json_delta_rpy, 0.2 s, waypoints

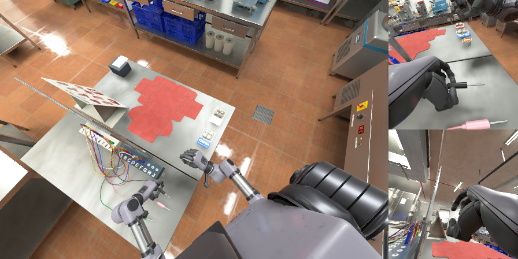R 333 -35 175, 73 63 -28, 44 -10 89, 8, tips 15 30 108, 22 63 109, 5 43 74, -11 40 66, -27 38 60. L 268 157 42, -32 -23 -92, -66 75 4, 0, tips 14 -35 108, 22 -56 109, 5 -44 65, -12 -41 58, -27 -38 53. Base. Head -34 69. Camera 206 -32 861, 30 -20 -93, -57 -82 0

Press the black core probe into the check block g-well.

{"right": {"position": {"x": 0.2, "y": 0.3, "z": 0.0}, "grip": 0.09, "thumb": {"thumb_x": -0.2, "thumb_y": -0.1, "thumb_z": -0.4}, "index": {"index_x": -0.2, "index_y": 0.1, "index_z": 0.1}, "middle": {"middle_x": 0.0, "middle_y": 0.0, "middle_z": 0.1}, "ring": {"ring_x": -0.3, "ring_y": 0.8, "ring_z": -0.4}, "little": {"little_x": -0.5, "little_y": 0.7, "little_z": -0.6}}, "left": {"position": {"x": 23.9, "y": 8.9, "z": 40.2}, "rotation": {"roll": 1.6, "pitch": -9.4, "yaw": -2.6}, "grip": 0.00, "thumb": {"thumb_x": 4.0, "thumb_y": -13.0, "thumb_z": -6.0}, "index": {"index_x": -1.0, "index_y": 12.0, "index_z": -7.0}, "middle": {"middle_x": 0.0, "middle_y": -1.0, "middle_z": -2.0}, "ring": {"ring_x": 0.0, "ring_y": -1.0, "ring_z": -2.0}, "little": {"little_x": 0.1, "little_y": -0.8, "little_z": -1.1}}, "base": {"forward": 0.2, "left": 0.1, "turn_left": 0.0}}
